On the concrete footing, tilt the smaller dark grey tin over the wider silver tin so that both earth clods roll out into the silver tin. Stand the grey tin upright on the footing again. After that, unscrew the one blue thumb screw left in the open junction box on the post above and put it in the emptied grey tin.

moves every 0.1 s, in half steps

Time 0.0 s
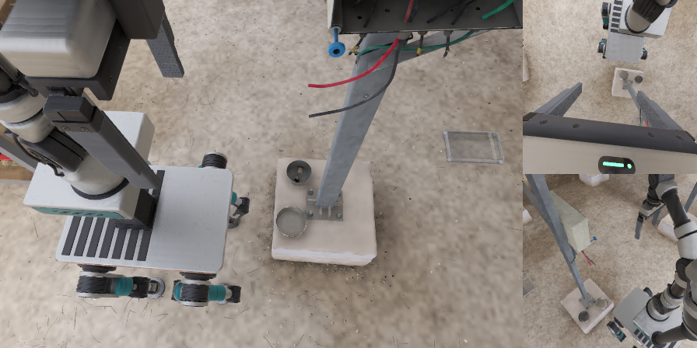C566 R468577296500600500508500600128e398548329

hold
R500502500
R500510500e500510500
R500520500e500520500
R500532500e500534500
R500544500e500544500
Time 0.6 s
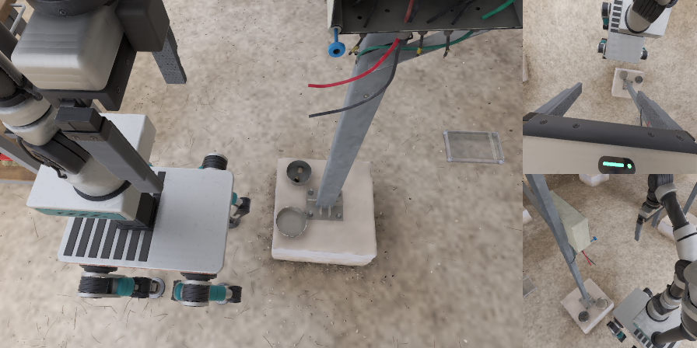C566 R468581296500600500508500600128e398551329

R500554500e499550501
R500564500e494552503
R500562500e496552502
R500556500e497552500
R500552500e500552500
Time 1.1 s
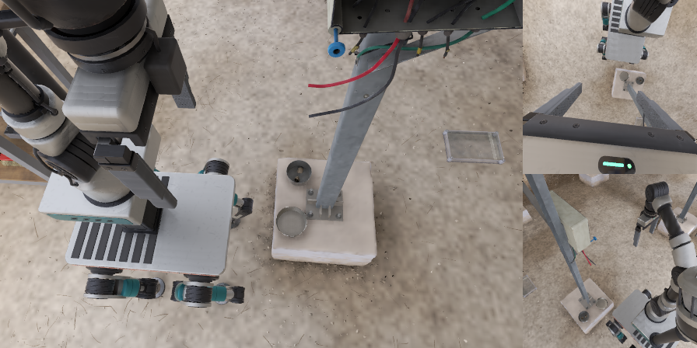C566 R468593296500600500508500600128e397561329

R500552500e500552500
R500550500e500552500
R500552500e500552500
R500550500e500552500
R500550500e500552500
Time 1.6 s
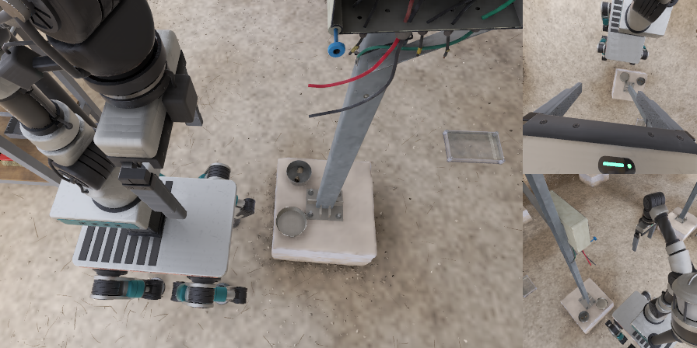C566 R468604296500600500508500600128e397572329

R500552500e500552500
R500552500e500552500
R500554500e500552500
R500552500e500552500
R500552500e500552500
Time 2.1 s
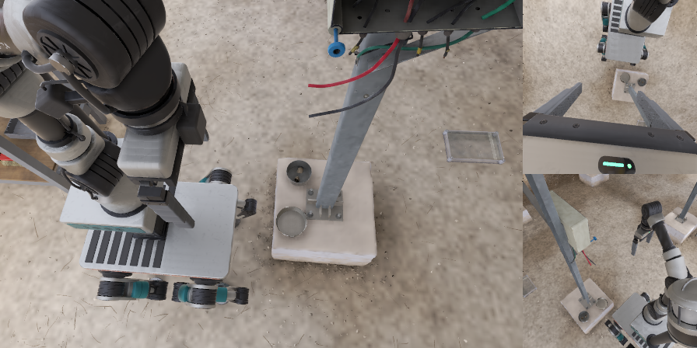C566 R468615296500600500508500600128e397583329

R500550500e501552499
R500552500e500552500
R500552500e500552500
R500550500e500552500
R500552500e500552500
